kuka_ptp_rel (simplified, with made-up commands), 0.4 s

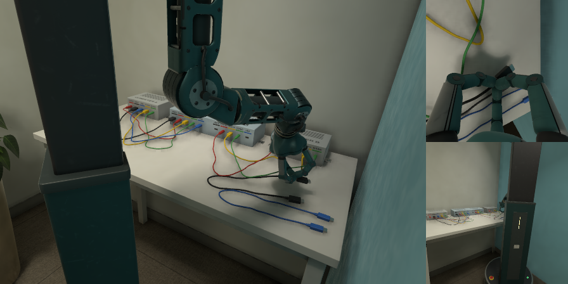R joints -4 -8 92 29 -65 86, 400 39 43, 29 -21 -93, -13 -98 18, 1, tips 0 -10 136, 5 3 133, -9 5 136. Torso joints 840. Base. Camera -100 -453 454, 39 82 -43, 91 -40 5

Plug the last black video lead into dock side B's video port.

PTP_REL {A1 0.01, A2 -0.05, A3 0.07, A4 0.00, A5 -0.03, A6 -0.01}
GRIP(0.0)
SET_index({index_x -1.0, index_y 0.0, index_z -0.5})
SET_middle({middle_x 1.1, middle_y -1.1, middle_z -0.3})
